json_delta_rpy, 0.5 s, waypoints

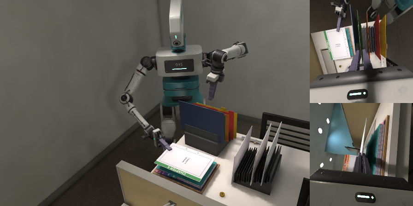R 606 -70 829, 81 59 0, 0 0 -100, 3. L 520 190 1146, -9 -16 -98, -87 50 0, 12. Base. Camera 1846 84 1891, -86 -15 -50, -11 99 -11

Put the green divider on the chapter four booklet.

{"right": {"position": {"x": -14.3, "y": 7.0, "z": -7.6}, "rotation": {"roll": 0.4, "pitch": -0.5, "yaw": 0.1}, "grip": 0.00}, "left": {"position": {"x": 16.6, "y": 16.3, "z": -40.0}, "rotation": {"roll": 0.2, "pitch": 3.1, "yaw": -2.7}, "grip": 0.08}, "base": {"forward": 0.1, "left": -0.1, "turn_left": 0.0}}
